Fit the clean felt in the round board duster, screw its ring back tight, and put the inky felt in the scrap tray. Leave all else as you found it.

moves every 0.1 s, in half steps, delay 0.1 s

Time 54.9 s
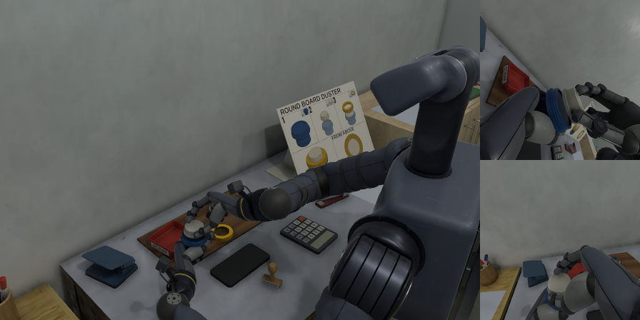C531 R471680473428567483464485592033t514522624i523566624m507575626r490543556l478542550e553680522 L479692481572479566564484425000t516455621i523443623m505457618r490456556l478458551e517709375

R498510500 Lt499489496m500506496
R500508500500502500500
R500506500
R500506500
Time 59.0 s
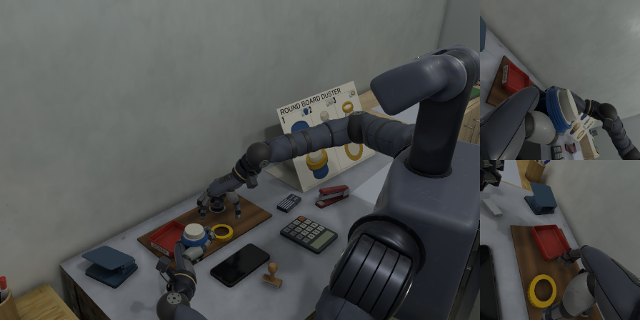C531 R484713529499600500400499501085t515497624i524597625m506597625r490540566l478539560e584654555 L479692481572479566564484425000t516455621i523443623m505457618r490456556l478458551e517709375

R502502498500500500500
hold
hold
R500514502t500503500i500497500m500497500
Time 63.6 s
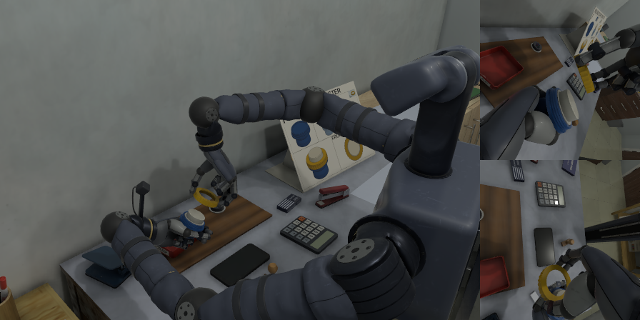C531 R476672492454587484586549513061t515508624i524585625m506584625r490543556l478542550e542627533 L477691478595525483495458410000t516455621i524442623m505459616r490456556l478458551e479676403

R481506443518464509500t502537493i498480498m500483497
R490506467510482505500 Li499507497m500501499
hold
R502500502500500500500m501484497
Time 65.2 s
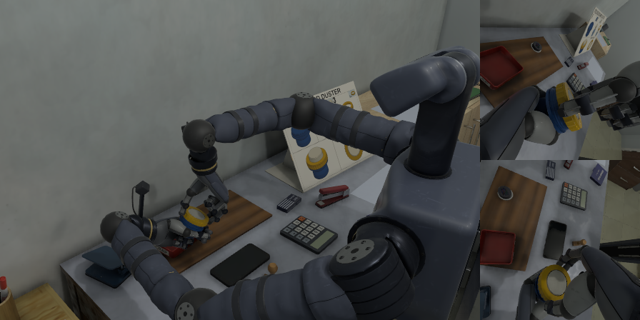C531 R471678482453587482580550532061t516508624i524585625m506584625r490543556l478542550e537628526 L477691478595525483495458410000t516455621i524443623m505459617r490456556l478458551e479676403

hold
hold
hold
R500500500492512498500t502541490i498478497m500482496 L502500502502496502500
R500500500484528495500t502544489i498477497m500480496 L502500502504492502500
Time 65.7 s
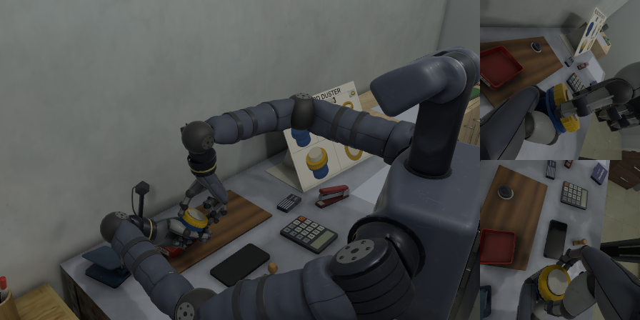C531 R471678482453587482581550531061t516508624i524585625m506584625r490543556l478542550e536629526 L477691478596525484495458409000t516455621i524443623m505459617r490456556l478458551e480676402

R500500500474546492500i497476497 L500500504508488502500
R500500498467562488500e513524517 L500500506510482505500i498507498m500501500
R500500498457578485500 L502502508512478507500
R500500498449590483500e534540538 L502502508516474507500t498487495i498507497m500502499
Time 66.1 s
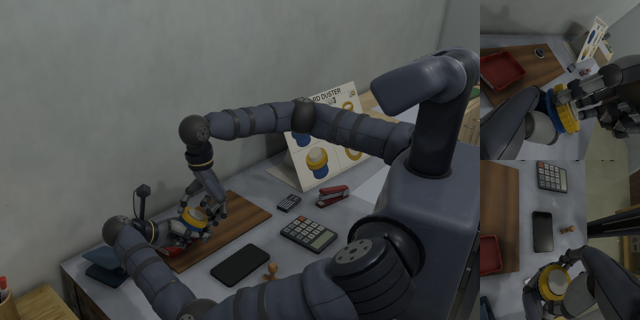C531 R471678482453586482588547495061t514509624i524585625m506584625r490543556l478542550e538632528 L477692479596527494504462407000t516455621i524443623m505459617r490456556l478458551e481679398

R500500498445594483500 L502502508516472507500t498484493i498509496m500504498
R498498498445594483500t505544488i497476496 L499500510514472505500t499480491i498511496m500505497
R498500500445596483500e563554550 L499500510514472505500t500478489i498510496m500506496
R500500500445596483500 L500500508516472507500
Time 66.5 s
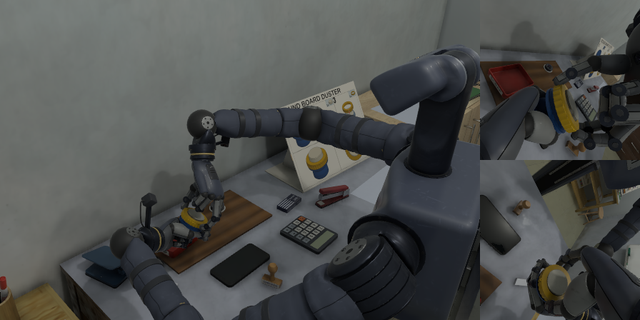C531 R471678482451585482563520425060t514509624i524584625m506584625r490543556l478542550e547643537 L477692482593532516525474407000t516454621i524445622m505459617r490456556l478458551e485686389

R500500500445596483500 L502500508516472507500t500479490
R500502500447592483500e574534540 L500500508514474507500
R500500500453580485500 L500500508512478505500
R500500500461568488500e551500527 L500500506510480505500
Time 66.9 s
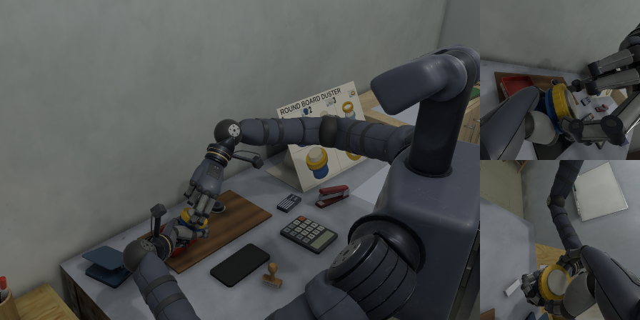C531 R470678482451585483489474404060t515509624i524585625m506584625r490543556l478542550e566653549 L476692485585533541547487413000t516454620i524445622m505459617r490456556l478458551e492694380

R500502502465560488500e539480524 L498500504510482505500
R498500502471552490500 L500500504508484504500
R500500500474546492500e515472513 L500500504506486504500t499484493i498507498m500504498
R500500500474542492500 L500498502506488504500t499480490i498509496m500505496
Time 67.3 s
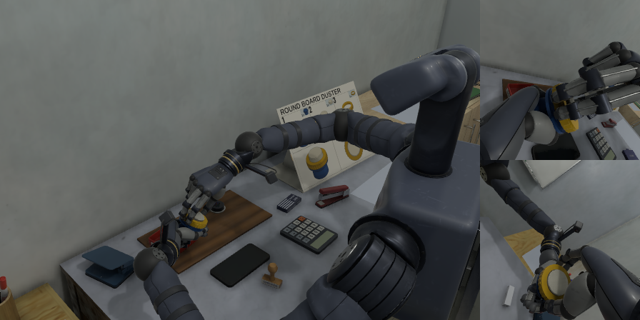C531 R470679483451585483452457424060t515509624i524585625m506584625r490543556l478542550e571649552 L475692486579532553557494418000t516454620i524445622m505459617r490456556l478458551e496697378

R500500500474540492500 L500500502508488502500t499481491i498509497m500505497
R500502500475544490500 L500500504508488502500t498488496i499506498m500502499
R500502500469558488500 L498500506508484504500t498490497i499504499m500501500
R500500500459570486500 L496498506512480507500
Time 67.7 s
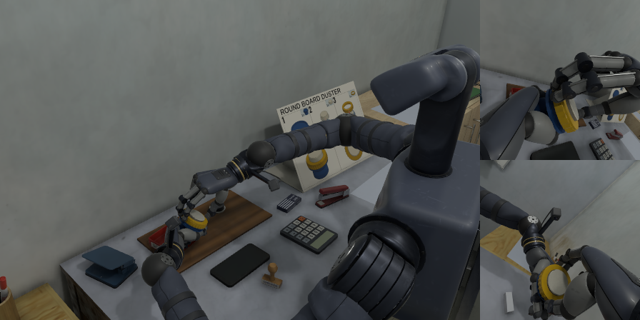C531 R471679482450585483429449452060t515509624i524585625m506584625r490543556l478542550e574656552 L475692487573530561564499423000t516454620i524444622m505459617r490456556l478458551e500700376

R498500500453582483500 L496498506514476507500t498485494i499506498m500502499
R500502502449592481500 L496498506514474507500t498486494m500502499
R500502502447594481500e447578409 L496498506514472507500e537520490
R500502502447590481500 L496498506514474507500t498484493i498507498m500504498
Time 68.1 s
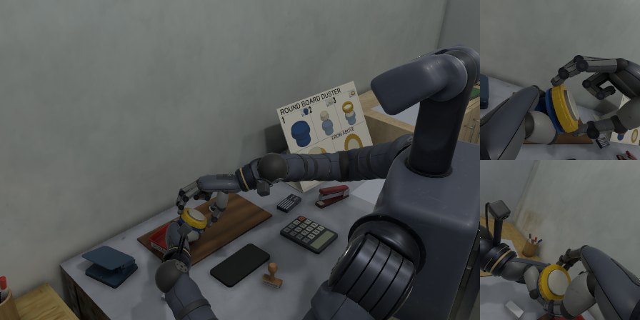C531 R471679483451585482415456528060t515509624i524585625m506584625r490543556l478542550e569683533 L473692489558526577578510438000t516454621i524444622m505459617r490456556l478458551e509705373

R500502500457578483500 L496498504512478505500t499481491i498509497m500505496
R500502500467560486500 L498500502510482505500t499479489i497510496m500506495
R500502500480536491500 L498500500506490502500t499479490
L500500500502496500500t499480490m500505497
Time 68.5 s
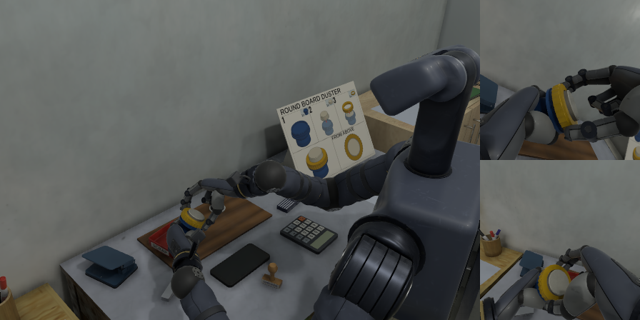C531 R471679483450585481439481577060t515509624i524584625m506584625r490543556l478542550e559689518 L471691490545521587586518452000t516453620i523444622m505459616r490456556l478458551e515708374

R500500502500504498500 Lt499481491i498511496
hold
Rt504542490i497477497
R500500500502498498500t502521498i498489500m501491499
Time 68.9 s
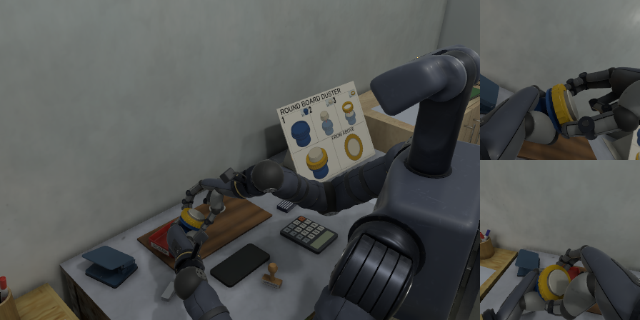C531 R471679483450585481441483579060t515509624i524584625m506584625r490543556l478542550e559689517 L471691491544521587586518452000t516453620i523444622m505460616r490456556l478458551e515708374

R500502502504496498500t500499500i500501500m500500501
R500502502508488502500t500498500i500502500m500502500e511492523 L502500498498504500500
R500500500514476507500t499498500i500503500m500503500 L502500498496508500500t498484493i499509497m500503498
R500500500525456510500t499498500i500504500m500504500 L502500498492512498500t498486494i499508497m500503499
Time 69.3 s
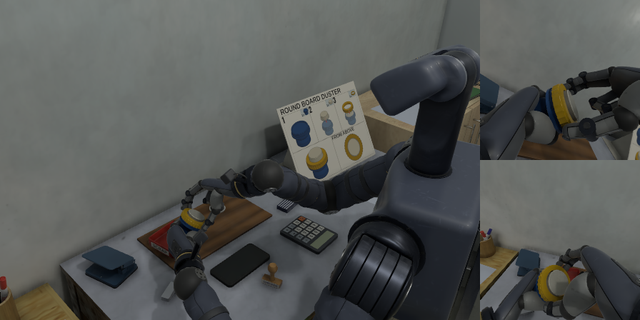C531 R471679483450585482436479574066t516505624i524586625m506585626r490543556l478542550e561688521 L471691490546522586585517450000t516453620i523444622m505460616r490456556l478458551e514707373

R498500500537434514500t499492499i500508500m500508500r500498502l501498502 L504502496488518495500t497491497i499505499m500500501
R500500500545418519500t499494500i500505500m500505500r500497504l500499503 L506502494488524493500i498504499
R500500500551410521500t500498500i500501500m500502500r500498507l501498506e561432596 L506502494486526493500t497490496
R500500498551410521500t500502500m500499499l500499503 L506500494484526495500
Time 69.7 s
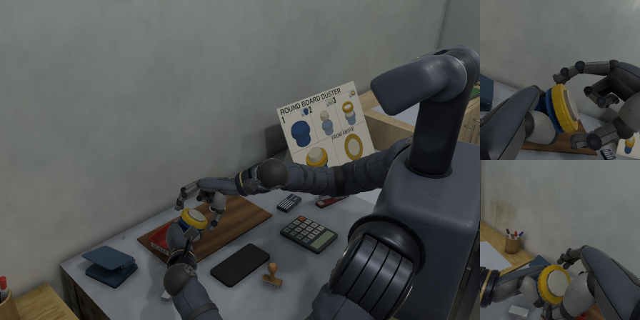C531 R470679483450585482414455525079t515498624i524593626m506592626r490541559l478541553e572679538 L473692489559526577577510437000t516455621i523443623m505459618r490456556l478458551e506703373

R500500500547414519500t500503500r500500503l501498503 L504500494486524495500
R500498500541424516500t500502500r500500502l501499503 L502500494488522495500i499506498
R500496502529444514500r500500502l501499504 L502500494490516497500
R500496502520458509500r500500502l500500502 L502500496494512498500
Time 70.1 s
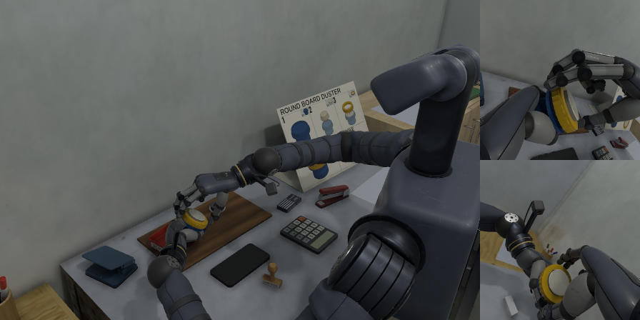C531 R470679483450585481426447458075t515501624i524591626m506591625r490540564l479539558e575658551 L474692487572531562566500424000t516454621i523444622m505459618r490456556l478458551e499699375

R500498500518464507500r500500502l500500501 L502500496494510498500
R500498502518468507500 L500498498494510498500
R498500502518470507500 L500498496494508498500
R498500502520466509500 L502500496494510498500
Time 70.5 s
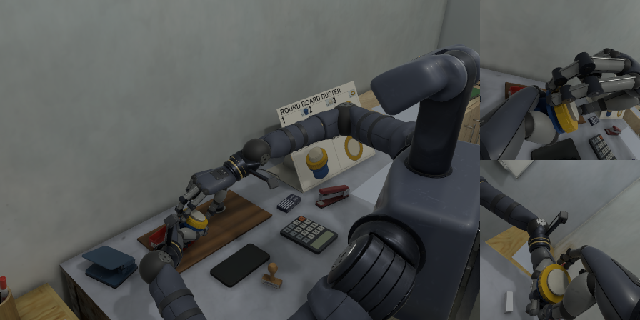C531 R470679483450585480443451434075t515502624i524591626m506591625r490540566l479539559e572643554 L475692487577531555560496420000t516454621i523444622m505459618r490456556l478458551e496697376

R500500498525456510500 L502500496494512498500
R500498498527450512500 L502500498492514498500
R500498498527448512500 L502500496492516498500
R500500498537436514500 L502500494490518495500
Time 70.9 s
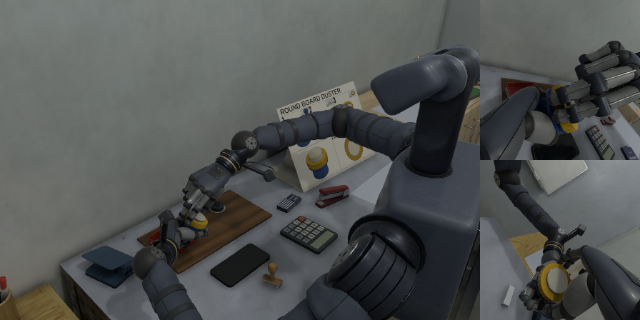C531 R470679483450584479473462411075t515502624i524591626m506591625r490540566l479539559e567649550 L476693485582533546552490415000t516454621i523444622m505459618r490456556l478458551e493694379

R500500498547418519500e434484466 L502498492486524495500
R498498498553408521500 L502498492484528495500
R498498498555406521500 L500498492484528493500
R500500498557406521500e425448448 L500498492484526493500
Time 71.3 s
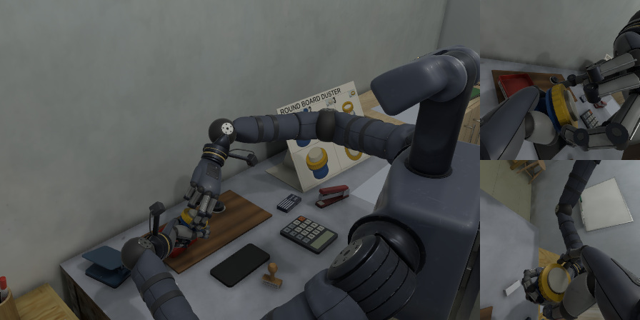C531 R470679482451584478535496406075t515502624i524591626m506591625r490540566l479539559e552644542 L477693483591532527535479408000t516454621i523444622m505459618r490456556l478458551e486688385

R502502500557408521500 L501496490484526495500t497488496m500501499
R500500500557408521500 L503496490486528495500t497486495i499507498m500502499
R500500502557408521500e451444451 L502496492486528493500t497489496i499505499m500501500
R500500502555410519500 L500498494484526495500
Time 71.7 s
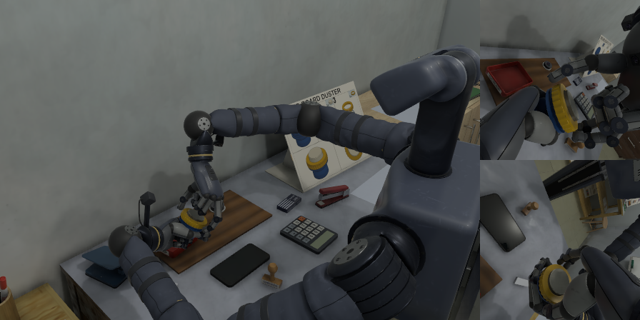C531 R470679482452585479583536458075t515502624i524591626m506591625r490540566l479539559e540633531 L477692480596529504514468406000t516454621i524444622m505459618r490456556l478458551e482681394

R500500502551418519500 L500498494486524495500t498486494i498507498m500502498
R500502502541434516500 L500498494490520495500t497489496i499506498m500500499
R502500502529452512500 L500498496492514498500
R502500500518472505500 L500498498496508500500m500501500
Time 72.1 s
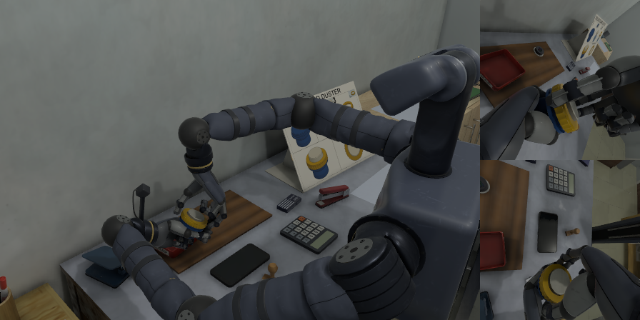C531 R470679483452586480584551517075t515502624i524591626m506591625r490540566l479539559e537628527 L477692478596525488499460408000t516454621i524443623m505458617r490456556l478458551e480676400

R500500498508490502500e496484494 L500498500498504500500
hold
R500500500500500500500
L500500500
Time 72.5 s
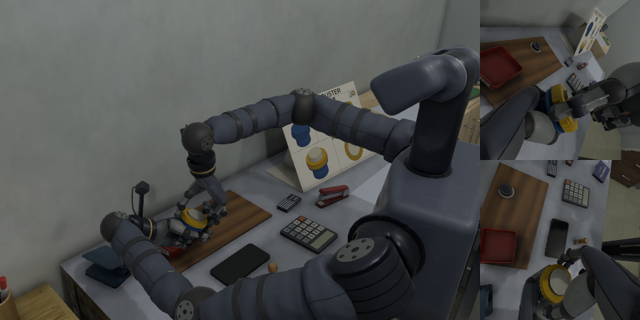C531 R470680482452586481580551531075t515502624i524591626m506591625r490540566l479539559e537625526 L477691478596524483495458410000t516455621i524443623m505459618r490456556l478458551e479675403

Rt500503500m500498500
R500498500500502500500t500506500i500496500m500495500
R500498500498504500500t500506500 L500500500500498502500
R500500500494510498500t500506500i500496500m500495500 L500500500502496502500
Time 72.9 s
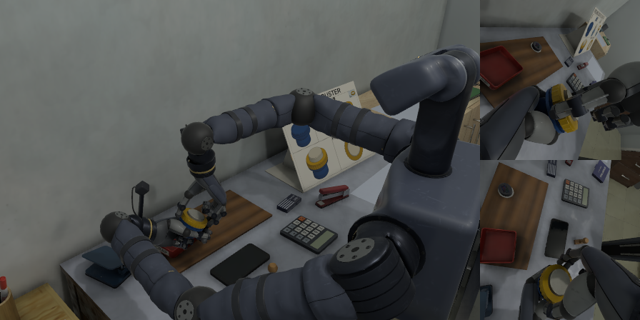C531 R470679483452586481580551531068t515505624i524589626m506588625r490540566l479539559e537625526 L477691478596524483495458410000t516455621i524443623m505459618r490456556l478458551e479675403

R502500500488520495500t500505500i500496500m501500500 L502500500504494502500
R502500500480536493500t501500500i500496500 L502500502506490502500
R500500500471556488500t501502500i499500500m500499500 L500500504508484502500
R500500500459574484500t502519499i499492500m499490499r500500498l500501499 L500500506512478505500
